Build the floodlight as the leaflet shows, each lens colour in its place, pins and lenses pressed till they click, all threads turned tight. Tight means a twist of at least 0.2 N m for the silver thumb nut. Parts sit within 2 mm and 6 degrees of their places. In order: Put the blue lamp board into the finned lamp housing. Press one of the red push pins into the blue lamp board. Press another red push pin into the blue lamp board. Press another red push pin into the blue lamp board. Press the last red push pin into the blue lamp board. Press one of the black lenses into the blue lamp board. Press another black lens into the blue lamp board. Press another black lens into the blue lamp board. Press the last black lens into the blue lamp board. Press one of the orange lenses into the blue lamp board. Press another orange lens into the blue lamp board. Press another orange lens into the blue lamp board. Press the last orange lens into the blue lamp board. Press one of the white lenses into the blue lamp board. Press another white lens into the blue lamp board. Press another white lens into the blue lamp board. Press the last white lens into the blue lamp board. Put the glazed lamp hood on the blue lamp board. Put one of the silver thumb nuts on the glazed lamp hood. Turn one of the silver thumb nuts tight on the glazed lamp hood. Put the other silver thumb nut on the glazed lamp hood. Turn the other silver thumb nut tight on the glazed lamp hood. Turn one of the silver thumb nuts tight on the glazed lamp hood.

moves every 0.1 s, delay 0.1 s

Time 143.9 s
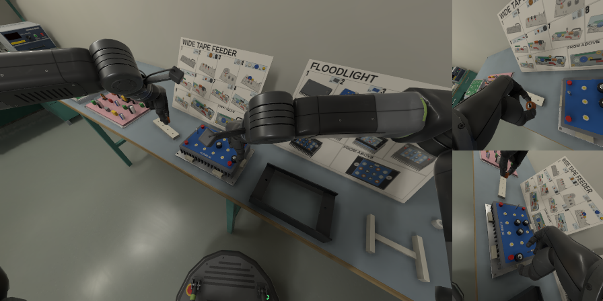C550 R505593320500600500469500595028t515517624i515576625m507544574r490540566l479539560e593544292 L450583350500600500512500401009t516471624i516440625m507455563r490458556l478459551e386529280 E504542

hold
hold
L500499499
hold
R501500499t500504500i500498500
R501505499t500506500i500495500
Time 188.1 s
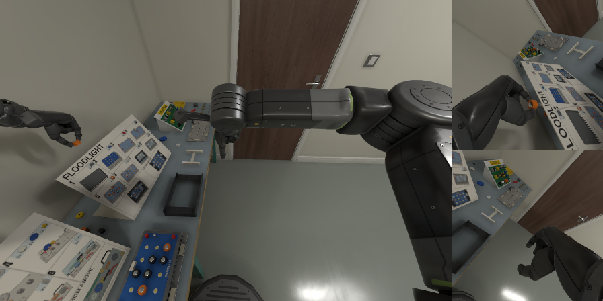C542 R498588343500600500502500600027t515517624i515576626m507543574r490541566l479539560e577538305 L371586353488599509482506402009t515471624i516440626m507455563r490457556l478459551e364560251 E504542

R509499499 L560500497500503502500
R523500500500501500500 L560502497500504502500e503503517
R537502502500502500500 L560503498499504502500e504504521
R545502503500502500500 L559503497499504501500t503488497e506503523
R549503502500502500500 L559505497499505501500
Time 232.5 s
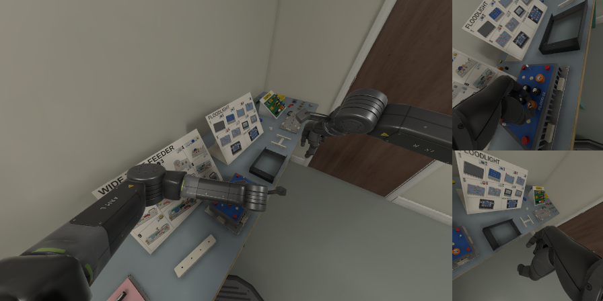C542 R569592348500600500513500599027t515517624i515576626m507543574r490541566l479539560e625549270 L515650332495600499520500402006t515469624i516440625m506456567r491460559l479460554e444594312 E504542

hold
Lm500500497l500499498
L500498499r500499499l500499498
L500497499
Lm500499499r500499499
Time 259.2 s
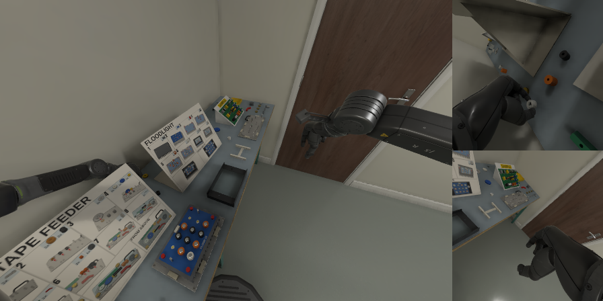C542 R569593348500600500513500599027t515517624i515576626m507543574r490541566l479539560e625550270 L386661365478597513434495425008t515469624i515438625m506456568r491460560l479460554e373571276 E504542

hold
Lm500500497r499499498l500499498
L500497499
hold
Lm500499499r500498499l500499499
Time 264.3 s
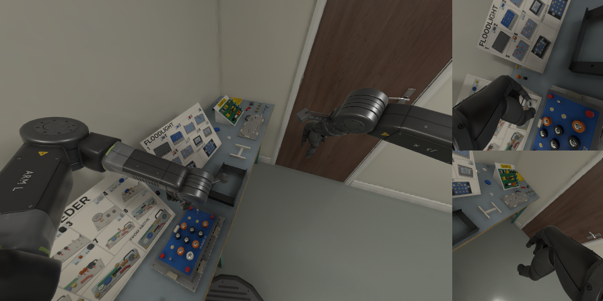C542 R569592348500600500513500599027t515517624i515576626m507543574r490541566l479539560e625549270 L461634317481596481557495418008t515469624i515438625m507455562r490457556l478458551e412558313 E504542

L502527496500496499500
L499526497t500490497i502511497
L499515498
hold
hold
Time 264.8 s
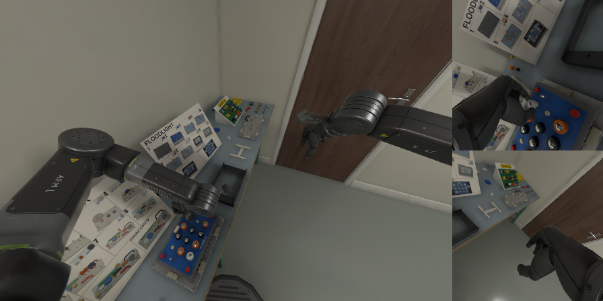C542 R569593348500600500513500599027t515517624i515576626m507543574r490541566l479539560e625550270 L463648315483596479564495423008t515469624i516438625m507455562r490457556l478458551e417567315 E504542

hold
hold
hold
L498500500
hold
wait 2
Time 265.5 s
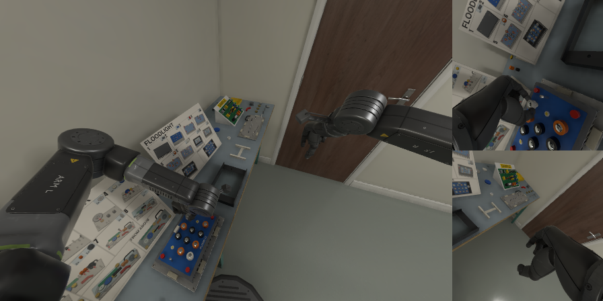C542 R569593348500600500513500599027t515517624i515576626m507543574r490541566l479539560e625550270 L463648315483596479563495423008t515469624i516438625m507455562r490457556l478458551e417567315 E504542

L500503499t502482494i503519493m500500502r500500501l500500501
L500506499t503472489i505529487
L500506499t503469487i505531485m500500501
L499504499t504469487
L499505499i505531485m500500499r500500499
L499506499
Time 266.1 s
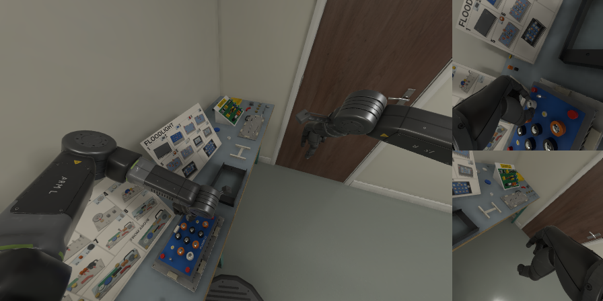C542 R569593348500600500513500599027t515517624i515576626m507543574r490541566l479539560e625550270 L463651315483596480563495423007t514468624i517439625m507455564r490457557l478458551e418568315 E504542

L499509499l500500499
L499511499
L499511498
hold
L498507498
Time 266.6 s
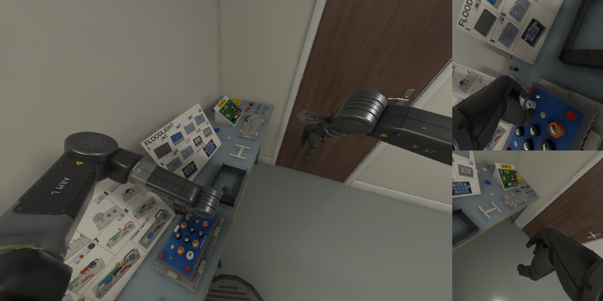C542 R569593348500600500513500599027t515517624i515576626m507543574r490541566l479539560e625550271 L463651317483597481564496423007t513469624i516440624m507455563r490457556l478458551e418569316 E504542

L498503498
L499499498e502496501
L499496498e501494501
Le501498500
hold
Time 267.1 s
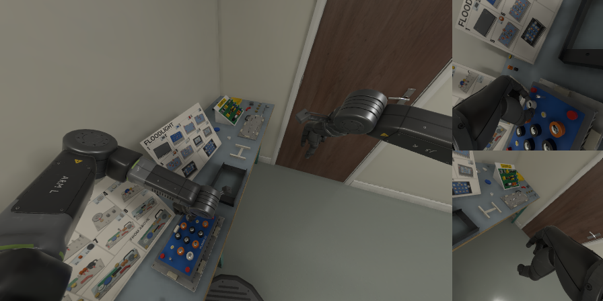C542 R569593348500600500513500599027t515517624i515576626m507543574r490541566l479539560e625550270 L463650315483596480563495423007t514469624i516439625m507455563r490457556l478458551e418567315 E504542

hold
Lt503475491i503523490
Lt501491498i501508498
Lt500501500i499500500
L501496500t498502500i496499500
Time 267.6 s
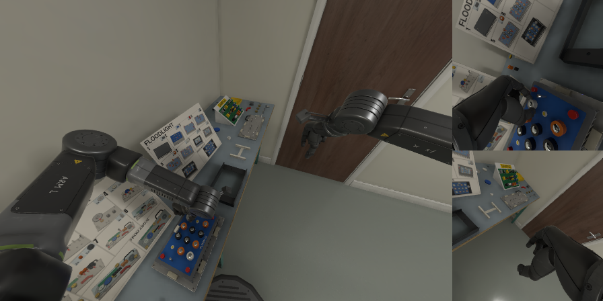C542 R569592348500600500513500599027t515517624i515576626m507543574r490541566l479539560e625550270 L463650315483596480564495423007t516469624i521439625m507455563r490457556l478458551e418568315 E504542

L500492499t499502499i499499499
L499486499t500502499i499499499
L499478499t500506500i499495500m500501502r500501502l500501501
L498471500500501500500t501508500i499492500m500501505r500503503l501503503
L496461504500505500500t501506501m500502507r500502506l500501504e490470497
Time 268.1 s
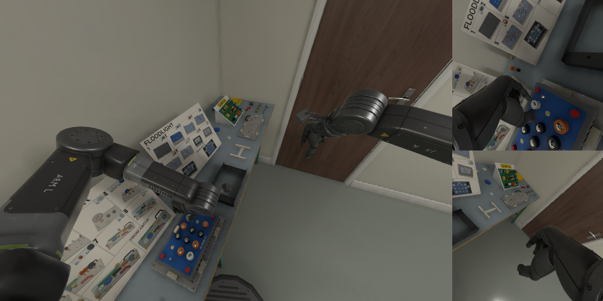C542 R569593348500600500513500599027t515517624i515576626m507543574r490541566l479539560e625550270 L463645315483596480563495423013t514473624i517435625m507455563r490458556l478459551e417565315 E504542

L492456507500510500500i499496500m500501507r500501504l501501503e490453494
L490458511500514501500m500500506r500500503l501500505e485452491
L488464512500517501500r500500502
L487468514500519500500r500500502l500500504
L486468515500520500500i500499500m500500501r500500502l500500502
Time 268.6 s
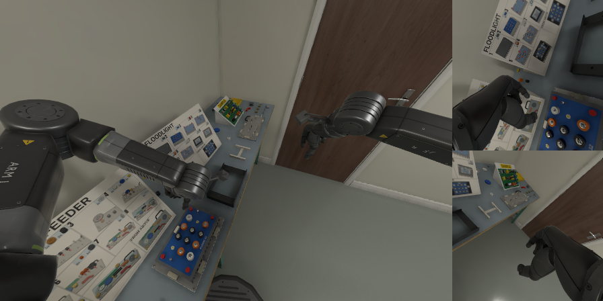C542 R569593348500600500513500599027t515517624i515576626m507543574r490541566l479539560e625550270 L460626320479596483548495412022t515479625i515428625m507457573r490460562l479461557e410547311 E504542

L486468514500519501500r500500502
L486468514500520501500r500500502
L486470513499520500500r500500502e468494472
L486471512499519500500e468497471
L485473511500519501500e470498471
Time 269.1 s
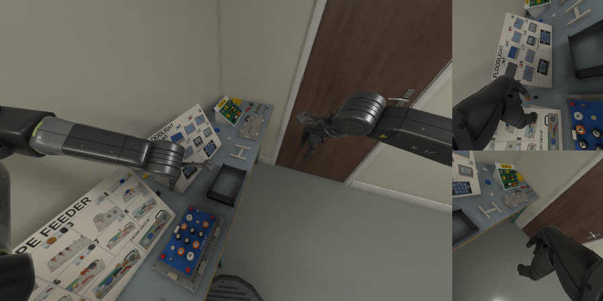C542 R569593348500600500513500599027t515517624i515576626m507543574r490541566l479539560e625550270 L453610328474596491515495401022t515479625i515427625m507457574r490460565l479461559e394538299 E504542

L484475510501520501500e474499471
L484479508500520501500e473502470
L483482506500520501500e475505470
L482485505500519502500
L481487504500520502500
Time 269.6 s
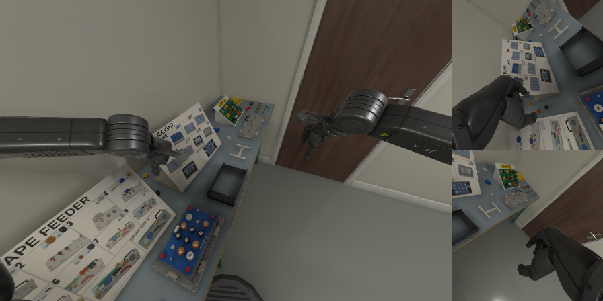C542 R569593348500600500513500599027t515517624i515576626m507543574r490541566l479539560e625550270 L445598334471596500481494402022t515479625i515427625m507457574r490460566l479461559e380538284 E504542

L481488503499520502500
L481488503500520501500
L481488503500520502500
L481489503500519502500
L481488503500520502500
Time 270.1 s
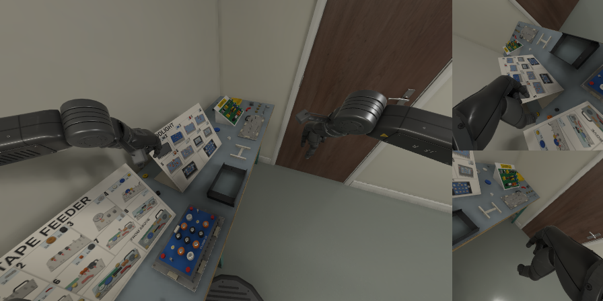C542 R569593348500600500513500599027t515517624i515576626m507543574r490541566l479539560e625550271 L436593336470595510449493414022t515479625i515427625m507457574r490460566l479461559e370545270 E504542

L481488503501520501500
L481489503501519501500
L483490503501517502500
L486491502501514502500
L490493501500511501500
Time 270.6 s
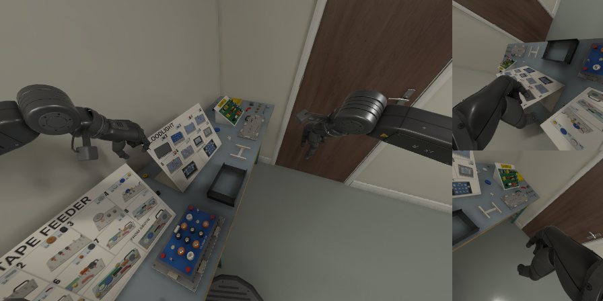C542 R569593348500600500513500599027t515517624i515576626m507543574r490541566l479539560e625550271 L426587339473594521424492436022t515479625i515427625m507457574r490460566l479461559e366550260 E504542

L495496501500506501500
hold
hold
L500499499500500500500
hold
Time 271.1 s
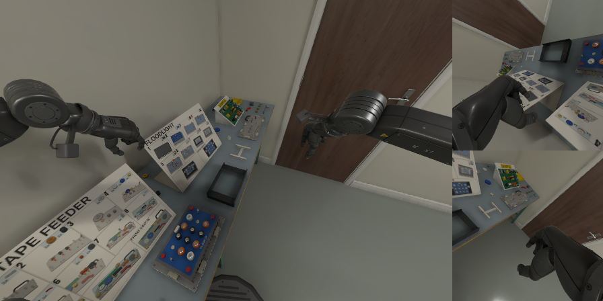C542 R569593348500600500513500599027t515517624i515576626m507543574r490541566l479539560e625550271 L423586339474594524418491444022t515479625i515427625m507457574r490460566l479461559e365551259 E504542

hold
B501497500
B502488502
B504475504
B506462505
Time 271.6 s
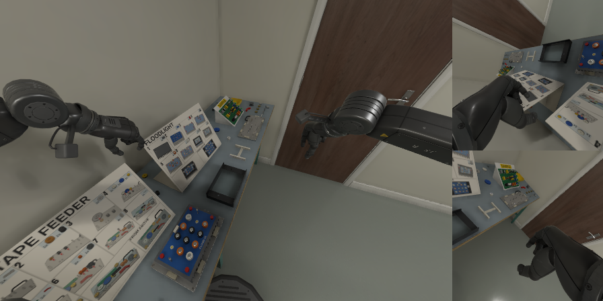C542 R569592348501600500513500599027t515517624i515576626m507543574r490541566l479539560e626550270 L424586339474594524418492444022t515479625i515427625m507457574r490460566l479461559e366551259 E504542

B508452506
B509444507
B509441508
B509442508
B509446508
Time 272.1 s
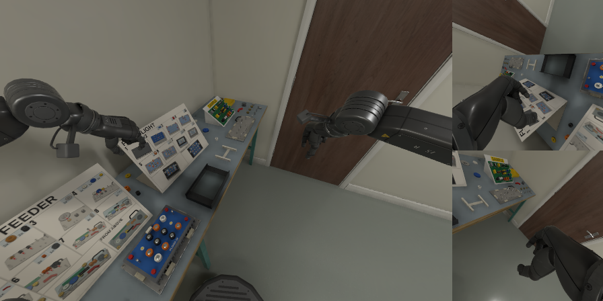C542 R569593348500600500513500599027t515517624i515576626m507543574r490541566l479539560e622550269 L423585339473593524418491444022t515479625i515427625m507457574r490460566l479461559e362551259 E504542

B508452507
B506462505
B504473503
L497500499 B502486502
B503495501
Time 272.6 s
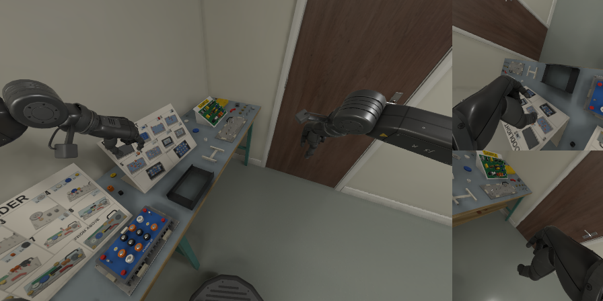C542 R568593348500600500513500599027t515517624i515576626m507543574r490541566l479539560e622550270 L422585339473593524418491444022t515479625i515427625m507457574r490460566l479461559e362551258 E504542

B509497501
B518493502
B528488504
B537483506
B544480506
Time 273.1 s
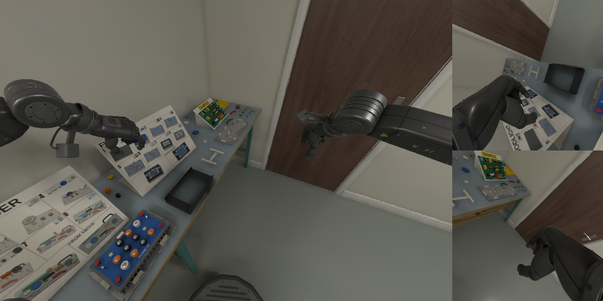C542 R570592349501600501513499599027t515517624i515576626m507543574r490541566l479539560e626550270 L424585340474594524418492444022t515479625i515427625m507457574r490460566l479461559e366551259 E504542

B550477507
B556476508
B560474509
B562473509
B563472509
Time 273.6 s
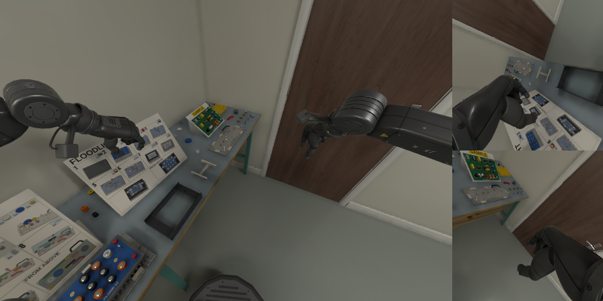C542 R569593348500600500513500599027t515517624i515576626m507543574r490541566l479539560e624550267 L423586339474594524418491444022t515479625i515427625m507457574r490460566l479461559e364551257 E504542

B564472509
B564472509
B562474509
B558475509
B552477508
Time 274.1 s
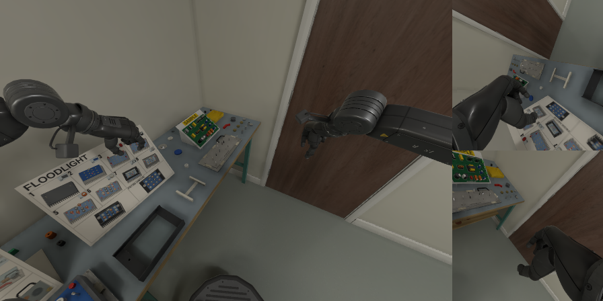C542 R569593348500600500513500599027t515517624i515576626m507543574r490541566l479539560e623550267 L423585339474594524418491444022t515479625i515427625m507457574r490460566l479461559e363551256 E504542

B546480507
B540483506
B532486504
B524489503
B515493502
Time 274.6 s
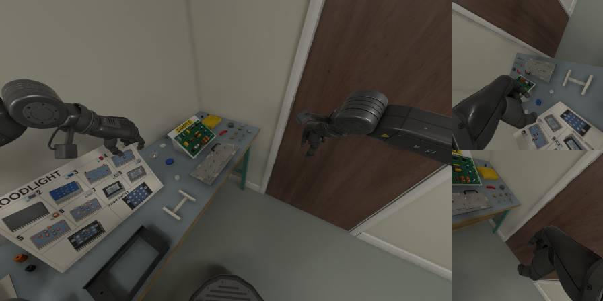C542 R569593347500600500513500599027t515517624i515576626m507543574r490541566l479539560e624550268 L423586339474594524418491444022t515479625i515427625m507457574r490460566l479461559e364551256 E504542

B507497502
B507504501
B515512502
B527521504
B537528507
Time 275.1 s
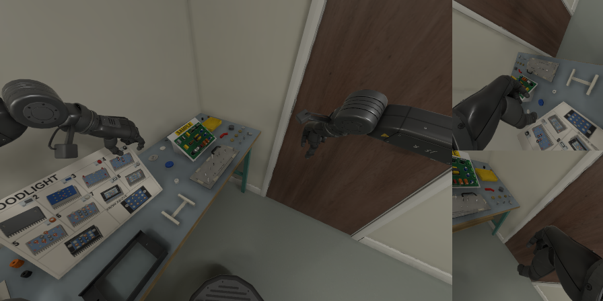C542 R568592349500600501513499599027t515517624i515576626m507543574r490541566l479539560e625550272 L423584340473593525418491444022t515479625i515427625m507457574r490460566l479461559e365552260 E504542

B545533508
B550537508
B551538508
B549537508
B545534508
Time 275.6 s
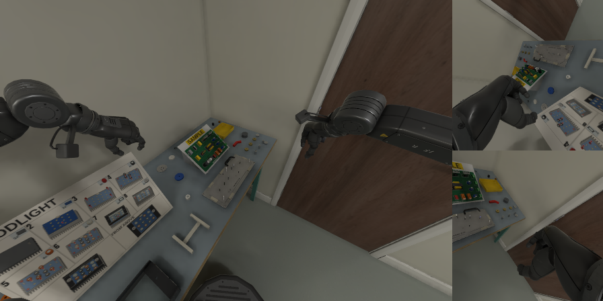C542 R569593348500600500513500599027t515517624i515576626m507543574r490541566l479539560e627550266 L423586339474594524418491444022t515479625i515427625m507457574r490460566l479461559e367551256 E504542

B538529507
B530523505
B519514503
B509506501
hold
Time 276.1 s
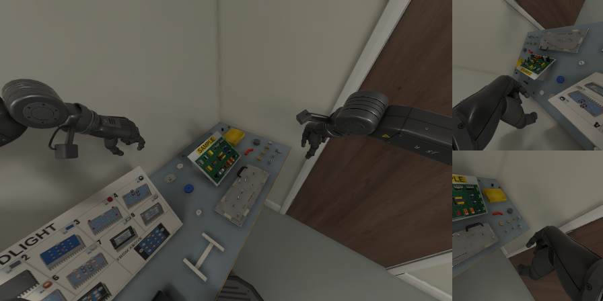C542 R570593347500600500513500599027t515517624i515576626m507543574r490541566l479539560e627550267 L424586338474594523418491444022t515479625i515427625m507457574r490460566l479461559e367551256 E504542

hold
hold
hold
hold
hold
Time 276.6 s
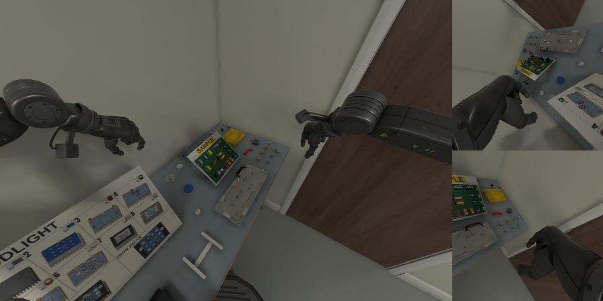C542 R569593348500600500513500599027t515517624i515576626m507543574r490541566l479539560e625550271 L423585340474593524418491444022t515479625i515427625m507457574r490460566l479461559e365551259 E504542

hold
hold
hold
L490504500500503500500
L478511503500507501500
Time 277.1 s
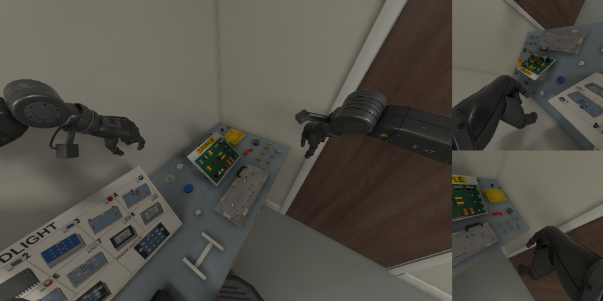C542 R569593348500600500513500599027t515517624i515576626m507543574r490541566l479539560e625550271 L423586339474594524417491444022t515479625i515427625m507457574r490460566l479461559e365551259 E504542

L466517505500511501500
L461519505500513501500
L461521504500512502500
L465523502502510502500
L472526500504508503500
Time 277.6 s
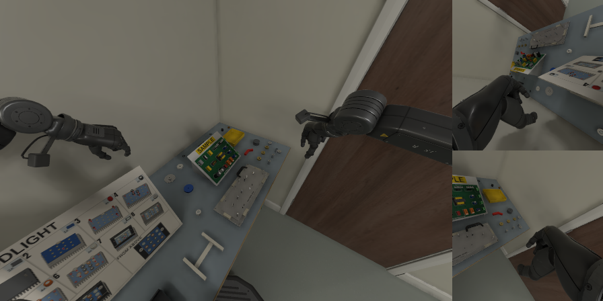C542 R569593348500600500513500599027t515517624i515576626m507543574r490541566l479539560e626550271 L406595342477593528409489461022t515479625i515427625m507457574r490460566l479461559e364557253 E504542

L477528497506506503500
L480530495506505503500
L481530495507504502500
L481530495507504502500
L480530495507503503500
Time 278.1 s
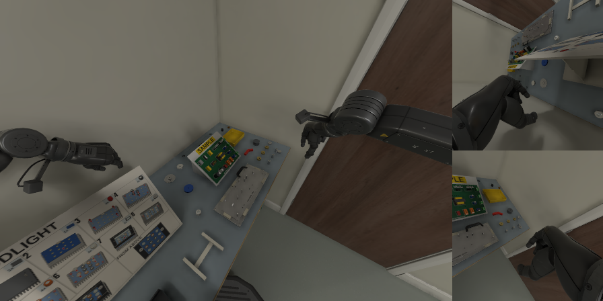C542 R569593348500600500513500599027t515517624i515576626m507543574r490541566l479539560e625550271 L394610341477589540406489469022t515479625i515427625m507457574r490460566l479461559e362562244 E504542

L481529496507503503500e501509486
L482530495506503502500
L483529495504501501500
L486529493501498500500
L491526493498494499500
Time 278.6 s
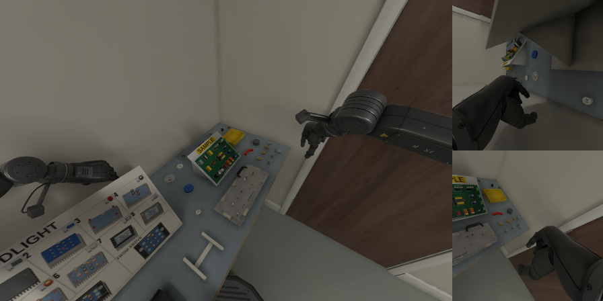C542 R569593348500600500513500599027t515517624i515576626m507543574r490541566l479539560e626550271 L384626339475584549405489471022t515479625i515427625m507457574r490460566l479461559e362565237 E504542

L494525492495491498500
L496523492494490497500
L496523491494489497500
L496524491494489497500
L496523492494490496500
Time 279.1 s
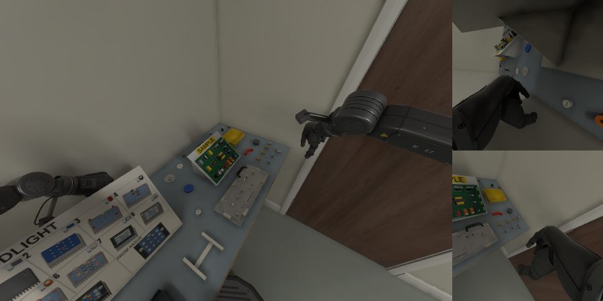C542 R569593348500600500513500599027t515517624i515576626m507543574r490541566l479539560e626550271 L381639335472588537410490457022t515479625i515427625m507457574r490460566l479461559e362565238 E504542

L496523492494490496500
L495523492494489496500e499495510
L495524492494489496500e499495511
L496523492494490496500e500497512
L496521492495491496500e501500508
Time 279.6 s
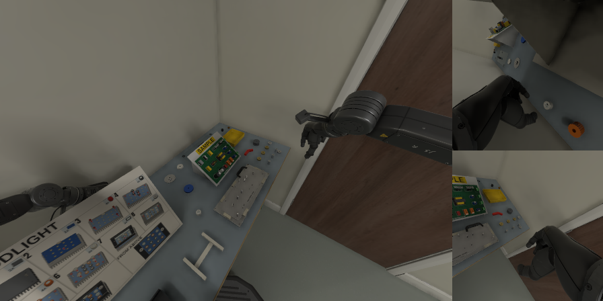C542 R569593348500600500513500599027t515517624i515576626m507543574r490541566l479539560e626550271 L378653330473594522419491442022t515479625i515427625m507457574r490460566l479461559e362563242 E504542

L496516494497492496500e501500507
L498509496498495498500e500500504
L500502498e500500502
Le500500500
L501499500
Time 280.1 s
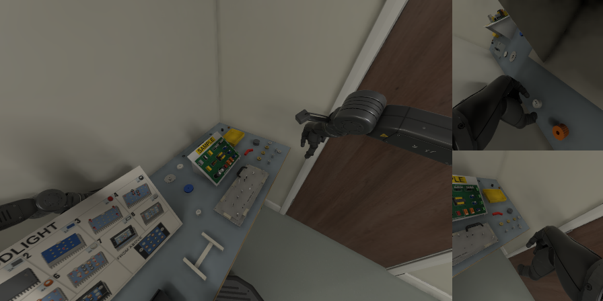C542 R569593348500600500513500599027t515517624i515576626m507543574r490541566l479539560e626550271 L377659328475596516424491435022t515479625i515427625m507457574r490460566l479461559e363563245 E504542

hold
hold
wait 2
L502498500
hold
L502499500
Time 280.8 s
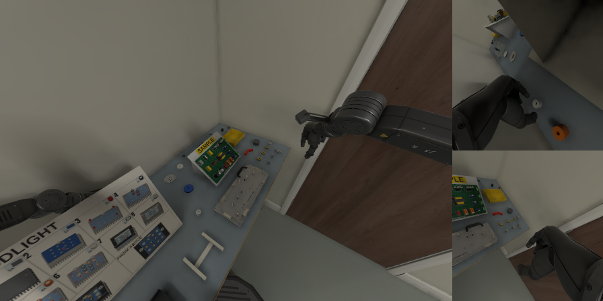C542 R569593348500600500513500599027t515517624i515576626m507543574r490541566l479539560e626550271 L377659328475596516424491435022t515479625i515427625m507457574r490460566l479461559e363563246 E504542

hold
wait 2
L500505499t500494500i500504500
L500512499
L500514500i500504500
L501510500t500495500i500504500
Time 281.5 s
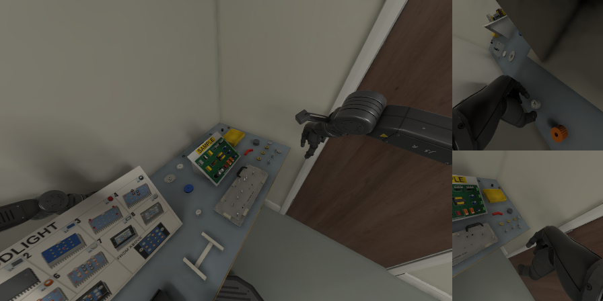C542 R569593348500600500513500599027t515517624i515576626m507543574r490541566l479539560e626550271 L377661328475596516424491435017t515475625i515430625m507457574r490460566l479461559e363563247 E504542

L500505500t500495500i500504500
L501502499i500504500
Lt500496500i500504500
Lt500495500i500504500
Lt500498499i500502499
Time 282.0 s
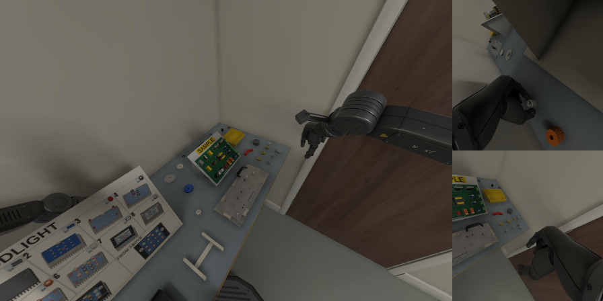C542 R569593348500600500513500599027t515517624i515576626m507543574r490541566l479539560e626550271 L377664328475596516424491435009t515470625i515435625m507457574r490460566l479461559e363563250 E504542

Lt501494498i501506498m500500499r500500499l500500499
Lt501490497i501510497m500500497r500500497l501500497
Lt501489496i501510497
L501496500t501489497i501510497m500500497r500500497
L501493500m500500497r500500497l501500498
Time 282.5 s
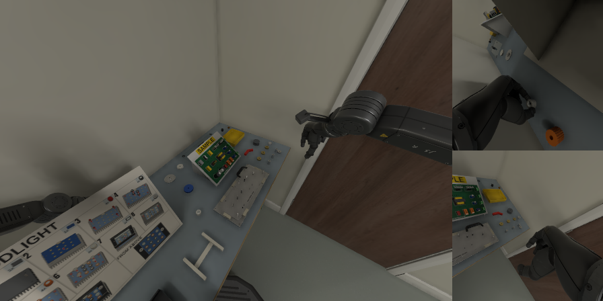C542 R569593348500600500513500599027t515517624i515576626m507543574r490541566l479539560e626550271 L377664328475596516424491435006t515468624i515436625m507457571r490460563l479461557e363563250 E504542

L501490500m500500497l500500498
L500489500m500500497r500500497l500500498
L500492499m500500497r500500497l500500498
hold
L501498500m500500497r499499498l500499498
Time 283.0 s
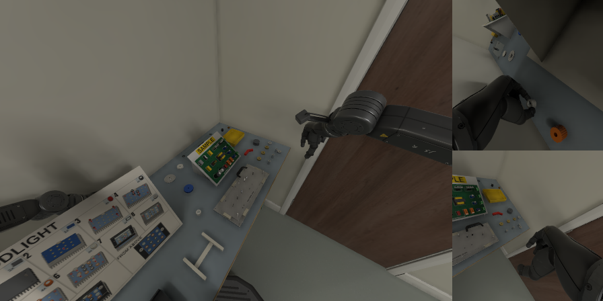C542 R569593348500600500513500599027t515517624i515576626m507543574r490541566l479539560e626550271 L377661328475596516424491435006t515468624i515436625m507456567r491460559l479461554e363563247 E504542

hold
hold
L503489501501502501500m500499498r500499499l500499499
L504478503502505502500
L505472505504508503500
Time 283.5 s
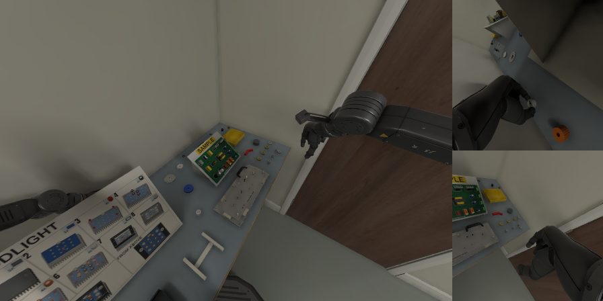C542 R569593348500600500513500599027t515517624i515576626m507543574r490541566l479539560e626550271 L377658328475595517423491437007t515468624i515436625m507456563r490459557l478459552e363563246 E504542

L506473507505510504500t500490497i502511497r500499499l500499499
L507473508506510505500
L507474509506511505500
L506475508506511504500
L506474509506511504500
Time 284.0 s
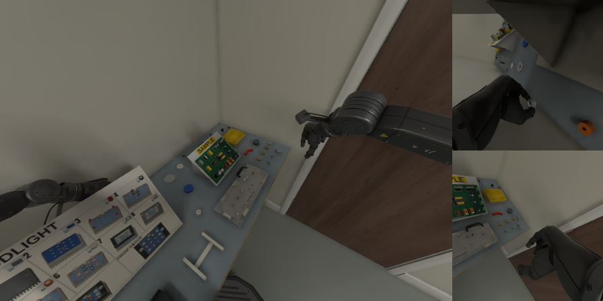C542 R569593348500600500513500599027t515517624i515576626m507543574r490541566l479539560e626550271 L380645333472591530414490450007t515468624i516436625m507455563r490458556l478458551e362563240 E504542

L506474508506511504500
L506474508507511504500
L506475508507511503500
L507474508506511503500
L510472508504508502500
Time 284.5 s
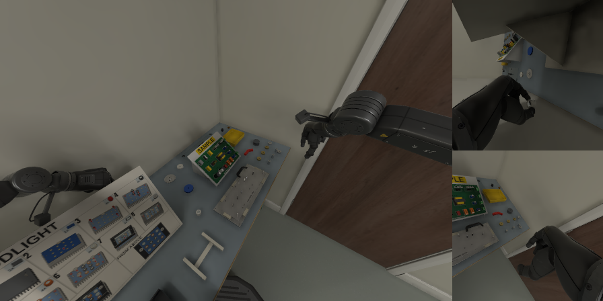C542 R569593348500600500513500599027t515517624i515576626m507543574r490541566l479539560e626550271 L383632338474585546406489467007t515468624i516436625m507455563r490458556l478458551e362563238 E504542

L513469507501505501500
L517468506497501499500
L520468505494497498500
L523467505493496498500
L522466504493496498500
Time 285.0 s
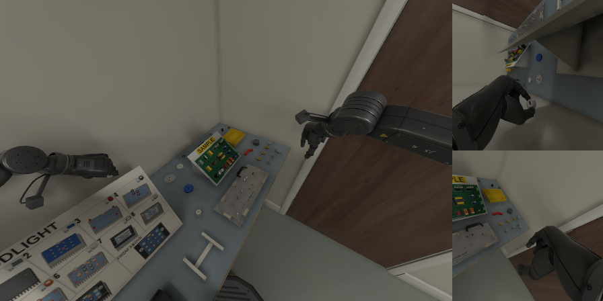C542 R569593348500600500513500599027t515517624i515576626m507543574r490541566l479539560e626550271 L390616341476586545405489471007t515468624i516436625m507455563r490458556l478458551e362562240 E504542

L522467504493496498500
L521467504493495498500
L522467505493495497500
R502499498 L524469506494495497500
R511499492500502500500 L530472509495492497500
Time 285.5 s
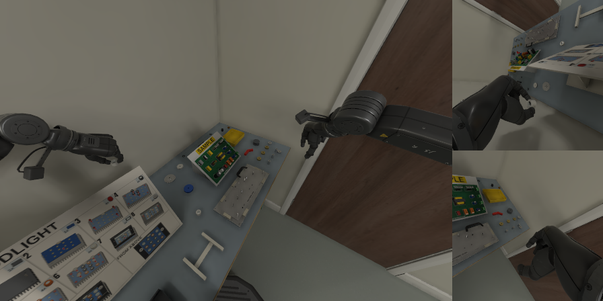C542 R569593348500600500513500599027t515517624i515576626m507543574r490541566l479539560e625550271 L401600343477592532407489464007t515468624i516436625m507455563r490458556l478458551e363559249 E504542

R521499484500503500500 L536475513497489498500t502490497r500499499
R529500477500504500500 L542478516498487498500
R533500473500505500500 L546479518499485498500e512483536
R535499473500505500500 L546482518499483498500
R534499473500505500500 L543485517499482498500
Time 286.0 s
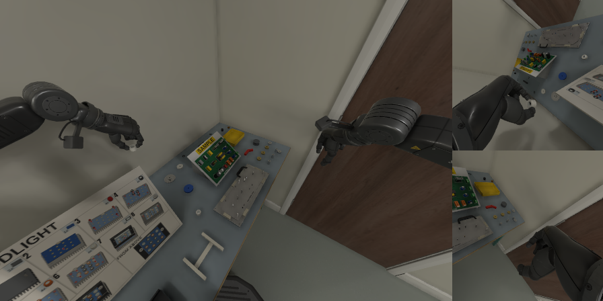C542 R581593338500600500519500598027t515517624i515576626m507543574r490541566l479539560e631552259 L421589350475594522416490446007t515468624i516436625m507455563r490457556l478458551e367553264 E504542

R534499473500505500500 L540491516499481498500
R533499473500505500500 L536494515500481497500
R533499473500506500500 L533497514500481497500
R533499472500506500500 L532498513500480498500
R533499473500505500500 L531499512499480498500
